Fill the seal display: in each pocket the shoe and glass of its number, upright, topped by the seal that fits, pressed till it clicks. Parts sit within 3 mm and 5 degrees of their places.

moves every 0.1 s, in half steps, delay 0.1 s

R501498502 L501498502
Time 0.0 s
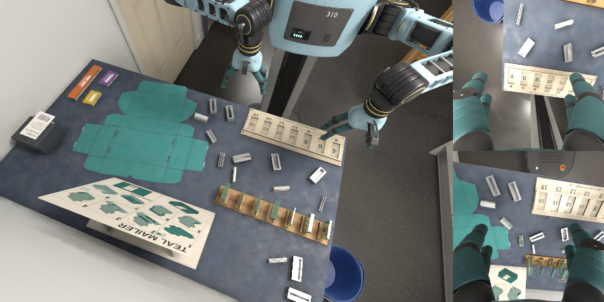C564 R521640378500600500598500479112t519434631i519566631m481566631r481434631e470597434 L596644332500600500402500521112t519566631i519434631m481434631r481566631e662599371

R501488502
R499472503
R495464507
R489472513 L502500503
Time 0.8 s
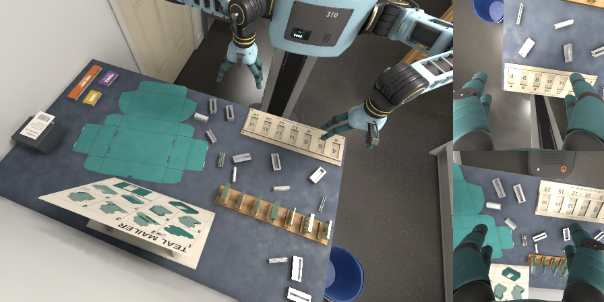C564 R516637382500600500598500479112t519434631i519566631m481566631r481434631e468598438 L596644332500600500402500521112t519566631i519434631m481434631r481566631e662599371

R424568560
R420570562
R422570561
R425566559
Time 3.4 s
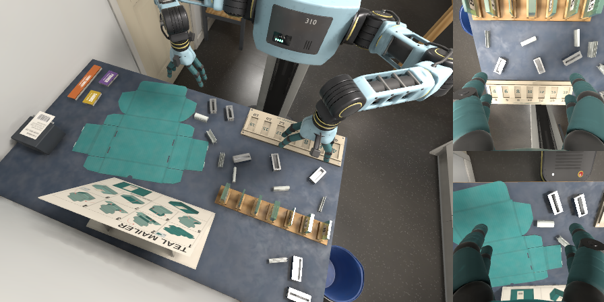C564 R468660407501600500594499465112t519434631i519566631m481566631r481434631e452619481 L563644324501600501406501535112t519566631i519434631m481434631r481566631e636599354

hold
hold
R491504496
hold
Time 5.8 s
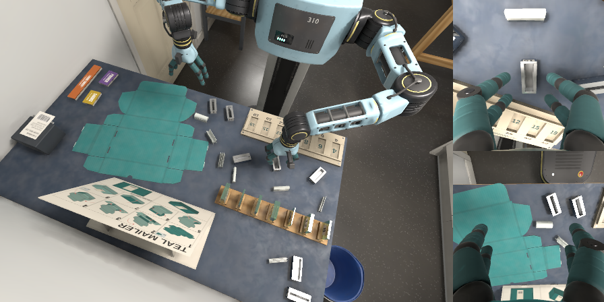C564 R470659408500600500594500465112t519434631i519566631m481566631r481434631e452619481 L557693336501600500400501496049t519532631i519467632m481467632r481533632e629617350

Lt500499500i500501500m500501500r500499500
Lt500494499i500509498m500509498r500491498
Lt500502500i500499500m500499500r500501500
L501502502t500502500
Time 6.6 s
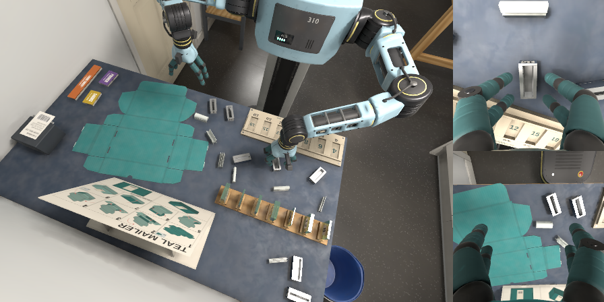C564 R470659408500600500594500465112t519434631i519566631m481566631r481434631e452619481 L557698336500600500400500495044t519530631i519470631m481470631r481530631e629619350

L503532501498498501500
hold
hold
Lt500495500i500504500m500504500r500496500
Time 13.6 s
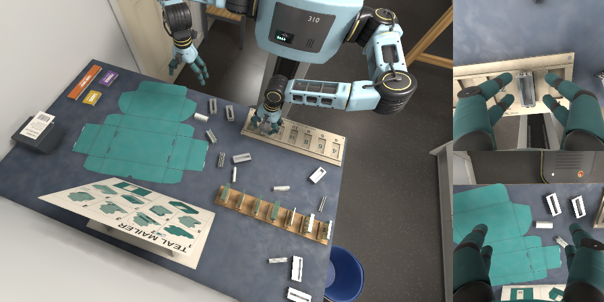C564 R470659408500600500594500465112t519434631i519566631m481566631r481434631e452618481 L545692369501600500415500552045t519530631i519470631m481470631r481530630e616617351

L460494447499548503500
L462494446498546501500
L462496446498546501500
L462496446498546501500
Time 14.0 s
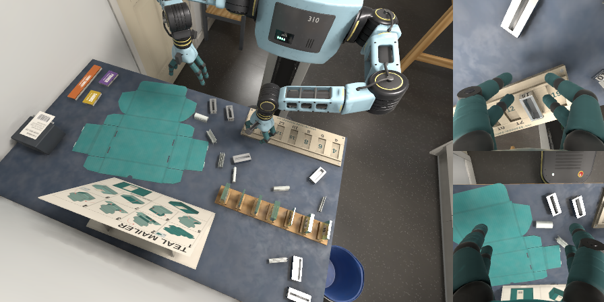C564 R470659408500600500594500465112t519434631i519566631m481566631r481434631e452618481 L538692360500600500430500572045t519530631i519469631m481470631r481530630e613618352

L460496447499548503500
L461496448499548503500
L462496446498548501500
L461496444498546501500
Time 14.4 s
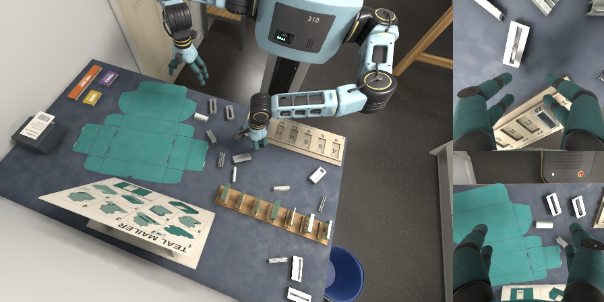C564 R470659408500600500594500465112t519434631i519566631m481566631r481434631e452618481 L531691351500600501453499588045t519530631i519469631m481470631r481530630e607619353

L461498444498544501500
L466508453498534501500
L472516463498522501500
L485516478
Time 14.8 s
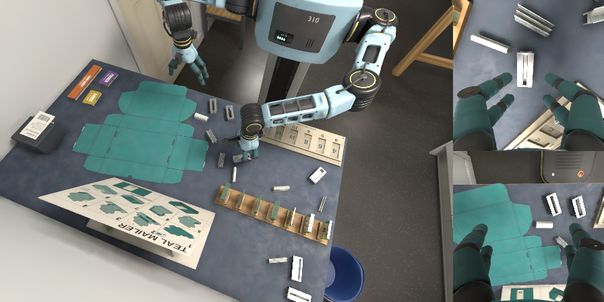C564 R470659408500600500594500465112t519434631i519566631m481566631r481434631e452618481 L524692342501600501476499597045t519530631i519469631m481470631r481530630e599621357

hold
hold
hold
L502518503
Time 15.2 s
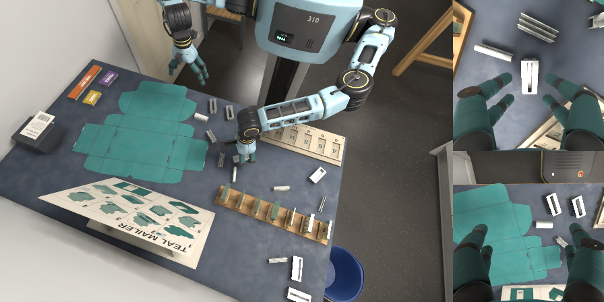C564 R470659408500600500594500465112t519434631i519566631m481566631r481434631e452618481 L523693340500600500478500598045t519530631i519469631m481470631r481530630e596623358

L500538504
L500552504
L502550503498498501500
L502534503
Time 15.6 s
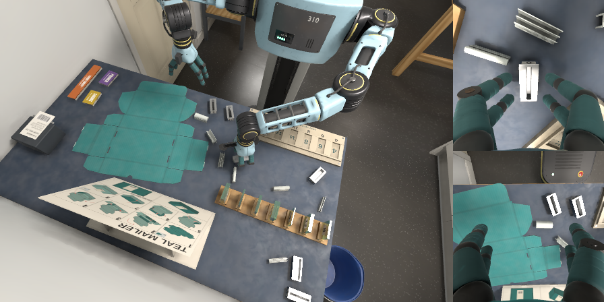C564 R470659408500600500594500465112t519434631i519566631m481566631r481434631e452618481 L523700340501600500478500598045t519530631i519469631m481470631r481530630e595626359

L502516503
hold
Lt500495500i500504500m500505500r500496500
hold
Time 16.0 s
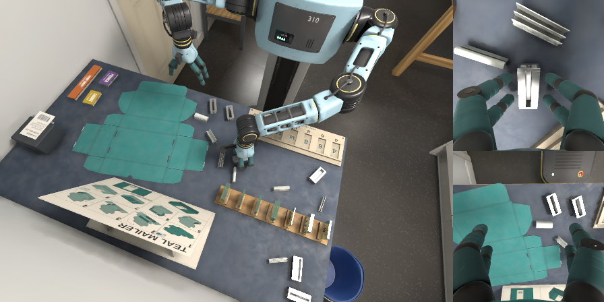C564 R470659408500600500594500465112t519434631i519566631m481566631r481434631e452618481 L523703340500600499477501597043t519530631i519470631m481470631r481530630e594628360

Li500504500
Lt500495500i500504500m500505500r500496500
Li500504500m500505500r500496500
Lt500496500i500504500
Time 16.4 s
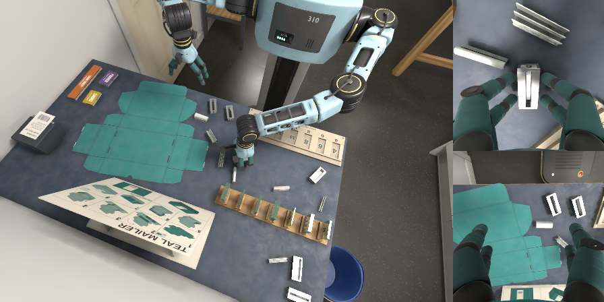C564 R470659408500600500594500465112t519434631i519566631m481566631r481434631e452618481 L523703340500600499477501597033t519524631i519474631m481476631r481526631e594628360

Lt500496500i500504500m500504500r500496500
Lt500496500i500504500m500499500
Lt500501500i500504500m500499500r500496500
Lt500499500i500501500m500501500r500500501
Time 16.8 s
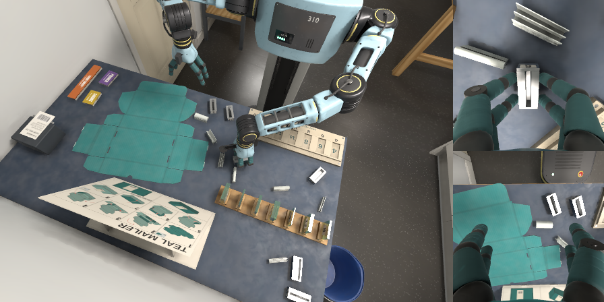C564 R470659408500600500594500465112t519434631i519566631m481566631r481434631e452618481 L523703340500600499477501597027t519521631i519477631m481477631r481522631e594628360

Lt500492497i500511496m500513496r500490497
Lt500484494i500522492m500524491r500480492
L504496502t500480492i500529487m500529487r500472487
L505478501i500528488
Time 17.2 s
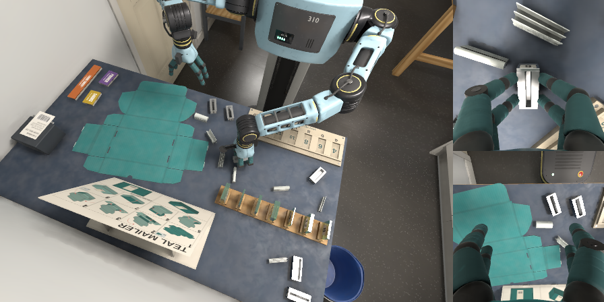C564 R470659408500600500594500465112t519434631i519566631m481566631r481434631e452618481 L523703340500600499477501597024t519520630i519479631m481480631r481520630e594628360

L511460503t500482493
L531454505501494502500
L554462510500486500500
L585476516502474499500
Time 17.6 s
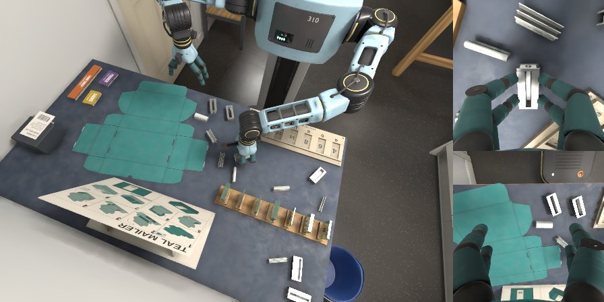C564 R470659408500600500594500465112t519434631i519566631m481566631r481434631e452618481 L525698341500600499476501597024t519519630i519479630m481480631r481520630e597625358

L608486519502462499500
L623490522502456499500
L630492522502452499500
L631492524502452499500
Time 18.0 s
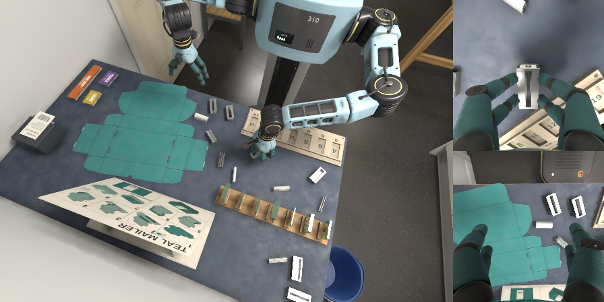C564 R470659408500600500594500465112t519434631i519566631m481566631r481434631e452618481 L543695344499600499456501590024t519519630i519479630m481480631r481520630e614621351

Re499500498 L630494525502452499500e619480499
L630494525502452499500e618482508
L629494523502452499500e621486518
L630494522502452499500e623492529
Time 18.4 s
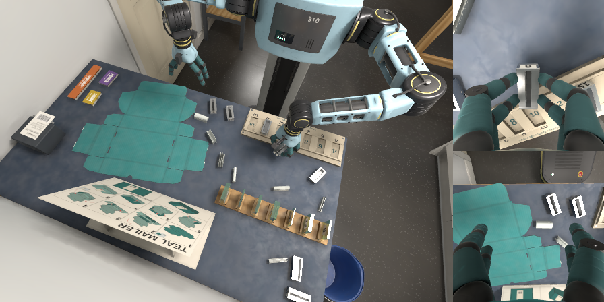C564 R470659408500600500594500465112t519434631i519566631m481566631r481434631e452619481 L564694348499600499432500574024t519519630i519479630m481480631r481520630e636617350

L629494523503452498500e619494538
L629496523503452498500
L627496524503452498500
L623498522501460497500
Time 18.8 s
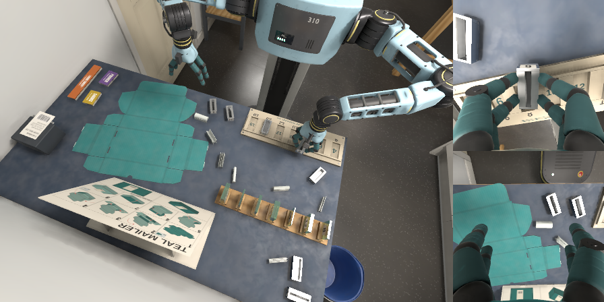C564 R470659408500600500594500465112t519434631i519566631m481566631r481434631e452619481 L589693352499600500413499549024t519519630i519479630m481480631r481520630e663616359

L613500520501468497500
L586512517501480497500
L555522512
L529520506
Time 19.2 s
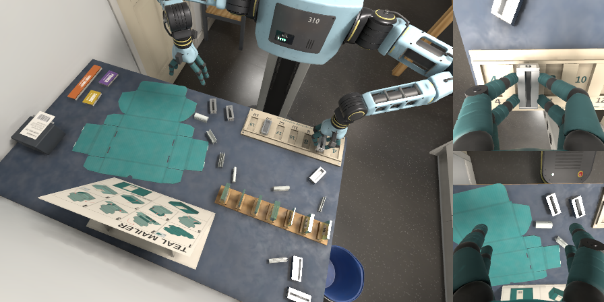C564 R471659408500600500594500465112t519434631i519566631m481566631r481434631e452619481 L605694355499600499407499536024t519519630i519479630m481480631r481520630e677619370

hold
hold
hold
hold
hold
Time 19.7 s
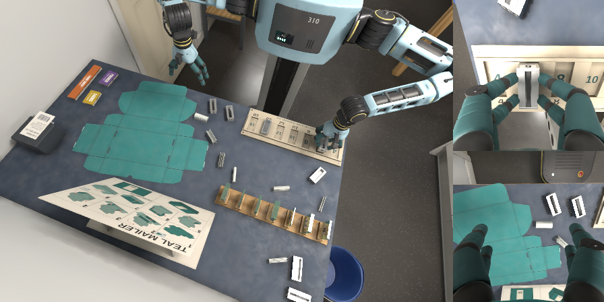C564 R470659408500600500594500465112t519434631i519566631m481566631r481434631e452619481 L606696355500600500406500535024t519519630i519479630m481480631r481520630e678619371

hold
L499500503
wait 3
L501502502506502506500
L500506500510502510500
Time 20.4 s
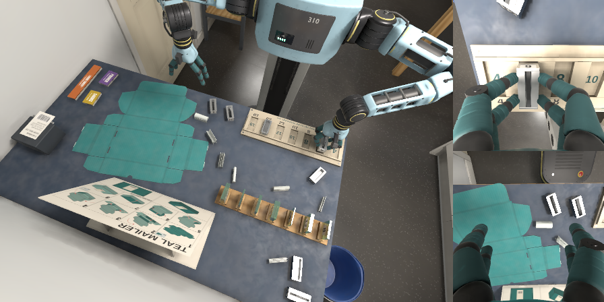C564 R470659408500600500594500465112t519434631i519566631m481566631r481434631e452619481 L606696355500600500406500535024t519519630i519479630m481480631r481520630e678619371

L502510499512502509500
L502510499508500507500
L503508498
L504504495500500500500
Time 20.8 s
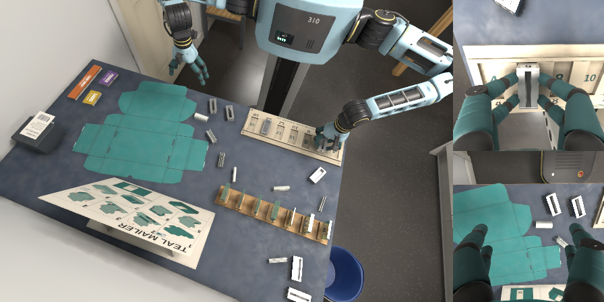C564 R470659408500600500594500465112t519434631i519566631m481566631r481434631e452619481 L606698355495600506407494536024t519519630i519479630m481480631r481520630e679620372

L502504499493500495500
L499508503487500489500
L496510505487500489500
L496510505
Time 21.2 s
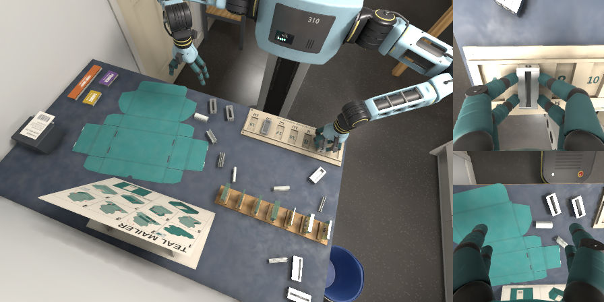C564 R470659408500600500594500465112t519434631i519566631m481566631r481434631e452619481 L606699354497600503407496536024t519519630i519479630m481480631r481520630e678620371

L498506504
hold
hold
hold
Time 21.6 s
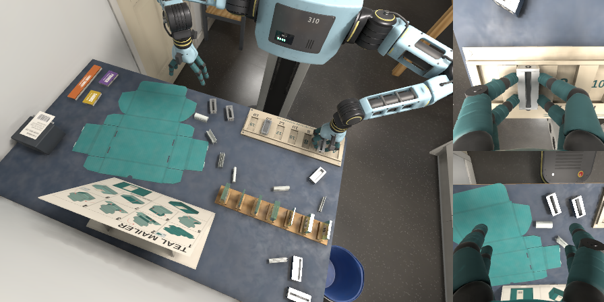C564 R470659408500600500594500465112t519434631i519566631m481566631r481434631e452619480 L606700355501600500407501536024t519519630i519479630m481480631r481520630e676620369

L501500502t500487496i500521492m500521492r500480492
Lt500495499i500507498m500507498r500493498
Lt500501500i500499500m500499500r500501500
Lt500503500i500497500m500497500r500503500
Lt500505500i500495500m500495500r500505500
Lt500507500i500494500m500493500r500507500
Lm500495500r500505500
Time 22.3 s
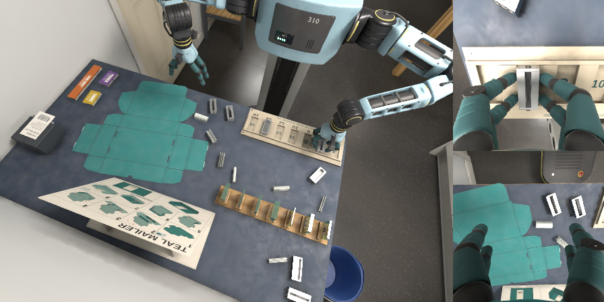C564 R470659408500600500594500465112t519434631i519566631m481566631r481434631e452619481 L606700355500600500407501536032t519524631i519475631m481476631r481524630e676620369

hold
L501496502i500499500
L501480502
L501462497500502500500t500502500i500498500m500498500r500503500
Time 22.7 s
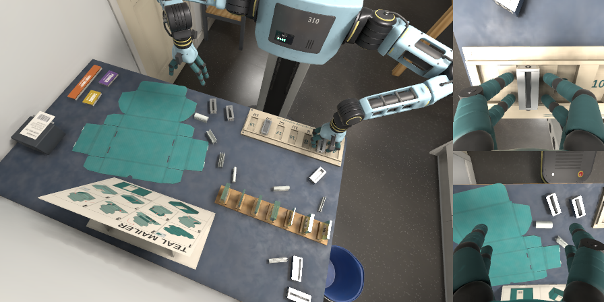C564 R470659408500600500594500465112t519434631i519566631m481566631r481434631e452619481 L606700355500600500407501536040t519528631i519472631m481472631r481528630e676620370

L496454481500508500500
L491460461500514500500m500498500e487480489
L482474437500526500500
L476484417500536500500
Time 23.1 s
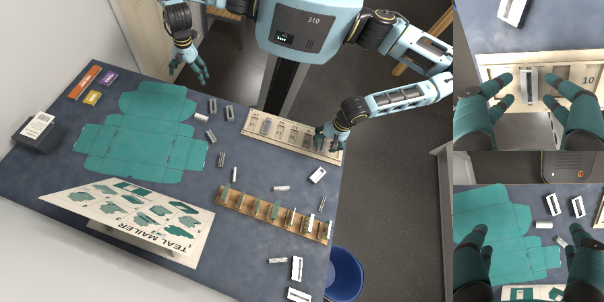C564 R470659408500600500594500465112t519434631i519566631m481566631r481434631e452619481 L605693351500600500409500541044t519530631i519470631m481470631r481530630e676619370

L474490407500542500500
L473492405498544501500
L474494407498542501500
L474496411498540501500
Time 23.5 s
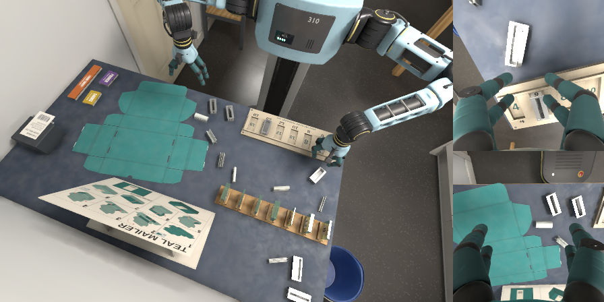C564 R470659408500600500594500465112t519434631i519566631m481566631r481434631e452619481 L600692335500600501422500562044t519530631i519470631m481470631r481531630e669616364

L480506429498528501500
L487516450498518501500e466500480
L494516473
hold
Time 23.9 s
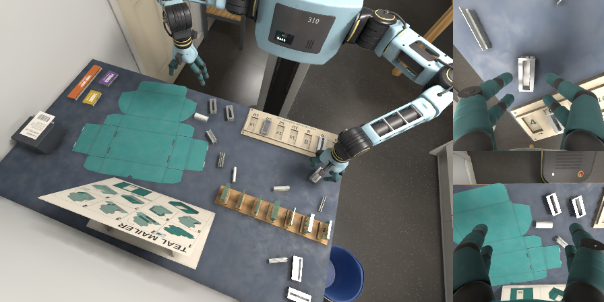C564 R470659408500600500594500465112t519434631i519566631m481566631r481434631e452619481 L596693323500600501433499574044t519530631i519470631m481470631r481531630e661617359

hold
hold
hold
L502518503
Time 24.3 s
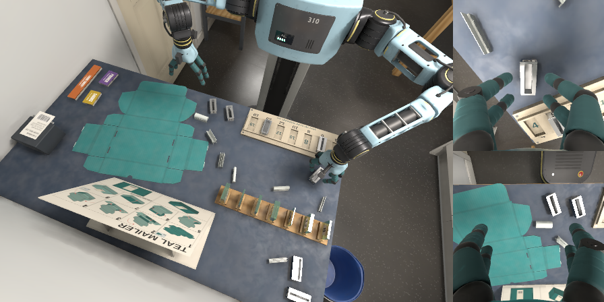C564 R470659408500600500594500465112t519434631i519566631m481566631r481434631e452619481 L596694322500600500433500574044t519530631i519470631m481470631r481531630e660616358

L502538503
L504552502500502500500
L504550502
L504534502
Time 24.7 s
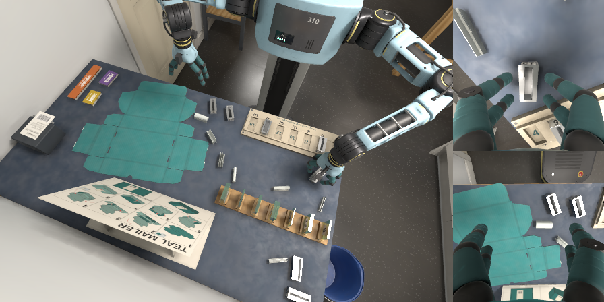C564 R470659408500600500594500465112t519434631i519566631m481566631r481434631e452619481 L596700322500600500434500575044t519530631i519470631m481470631r481531630e659618357

L502516503
hold
Lt500496500i500505500m500505500r500496500
hold
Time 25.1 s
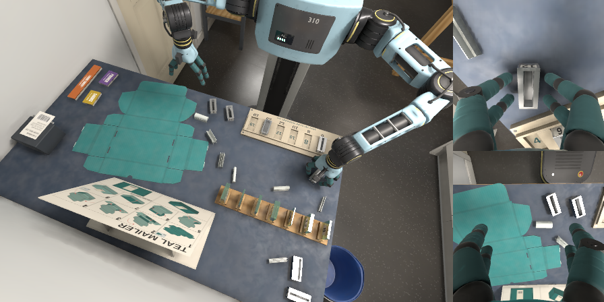C564 R470659408500600500594500465112t519434631i519566631m481566631r481434631e452619481 L597703322500600500434500575044t519530631i519470631m481470631r481531630e659620357

Lt500496500
Lt500496500i500504500m500505500r500496500
Lt500496500i500504500m500505500r500496500
Lt500496500i500504500m500505500
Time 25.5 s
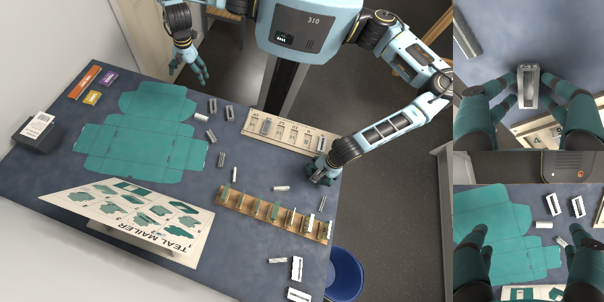C564 R470659408500600500594500465112t519434631i519566631m481566631r481434631e452619481 L596703322500600500434500575032t519524631i519476631m481476631r481525630e659620357

Lt500496500i500504500m500505500r500496500
Lt500496500i500504500m500505500
Lt500501500i500499500m500499500r500496500
Lt500497499i500505498m500505498
Lt500490497i500516495m500517494r500485496
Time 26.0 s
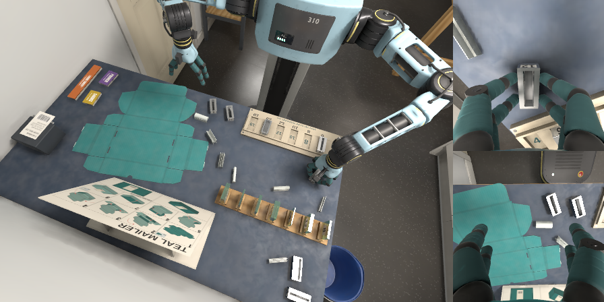C564 R470659408500600500594500465112t519434631i519566631m481566631r481434631e452619481 L596703322500600500434500575028t519522631i519478631m481479631r481523631e659620357

Lt500483493i500526489m500527488r500476490
L501496502t500481493i500528488m500529487r500473488
L499480503
L497462506
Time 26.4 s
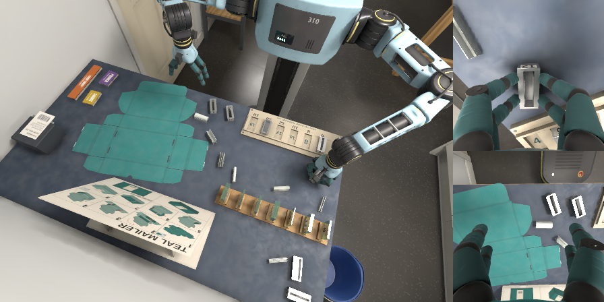C564 R470659408500600500594500465112t519434631i519566631m481566631r481434631e452619481 L597703322500600500434500575024t519520630i519480630m481481631r481521630e659620357

L490456519498496501500
L479460535500492500500
L460470560500482500500
L446478582500476500500
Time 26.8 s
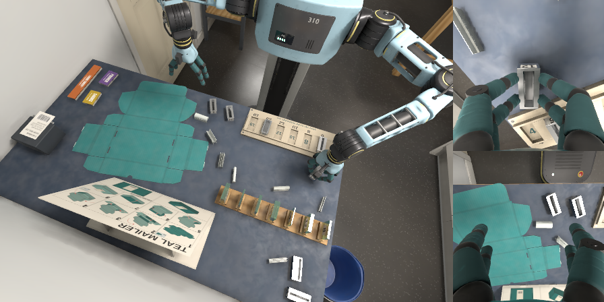C564 R470659408500600500594500465112t519434631i519566631m481566631r481434631e452619481 L594696326500600500432500573024t519520630i519480630m481481631r481521630e660617358

L437486599500470500500
L431490604500468500500e462490482
L430492607503466501500e451490479
L430494607503466501500
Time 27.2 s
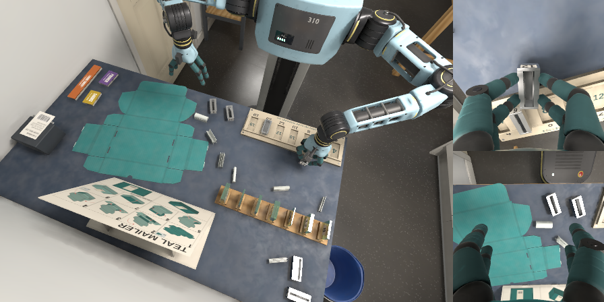C564 R470659408500600500594500465112t519434631i519566631m481566631r481434631e452619481 L585694340500600499421501562024t519520630i519480630m481481631r481521630e656617356

L430494607503466501500
L432494606500466500500
L437496599500472500500
L447500584501478502500
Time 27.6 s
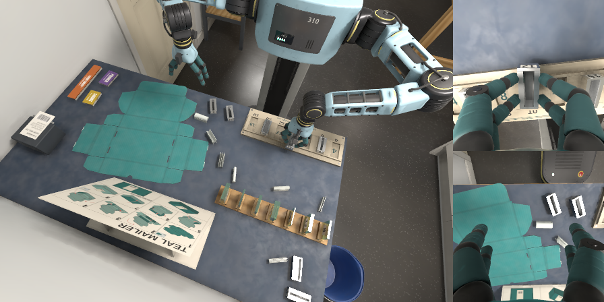C564 R470659408500600500594500465112t519434631i519566631m481566631r481434631e452619481 L572693358500600500411501545024t519520630i519480630m481481631r481521630e645616352

L461510561501486502500
L478518538
L490518519
hold
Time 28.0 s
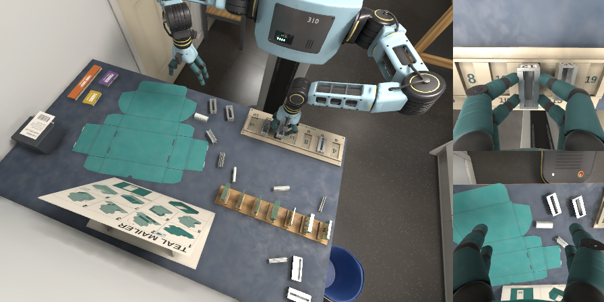C564 R470659408500600500594500465112t519434631i519566631m481566631r481434631e452619481 L564694370500600499406501535024t519520630i519480630m481481631r481521630e634617350

hold
hold
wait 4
L504498500
hold
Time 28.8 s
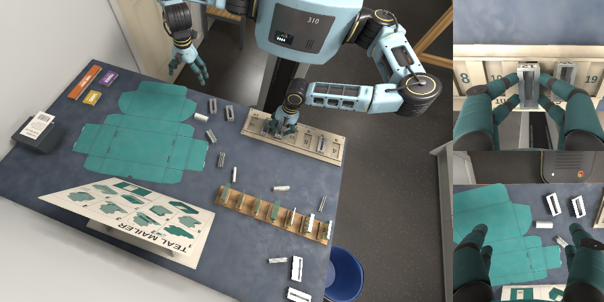C564 R470659408500600500594500465112t519434631i519566631m481566631r481434631e452619481 L564696371500600500406500535024t519520630i519480630m481481631r481521630e634618350

hold
hold
L503504501506502506500
L504508500511502507500
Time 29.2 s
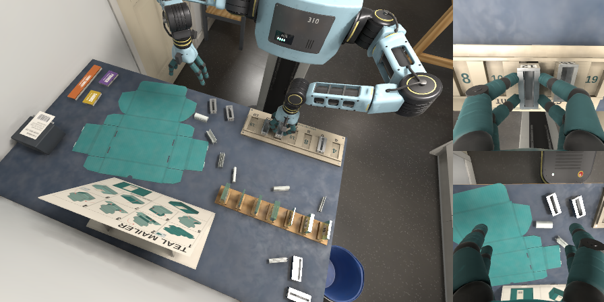C564 R470659408500600500594500465112t519434631i519566631m481566631r481434631e452619481 L564696371500600500406500535024t519520630i519480630m481481631r481521630e634618350

L506512499512502509500
L506510499508502507500
L505508497
L504504495t500483494m500527487r500473487
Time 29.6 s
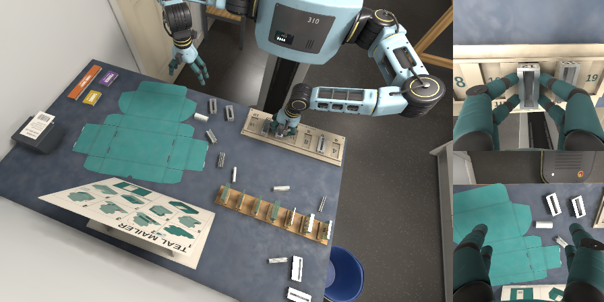C564 R470659408500600500594500465112t519434631i519566631m481566631r481434631e452619481 L564698370495600506407494536024t519520630i519480630m481481631r481521630e638620351

L502504499493500495500
L499508503487500489500
L499510505487500489500
L500512504
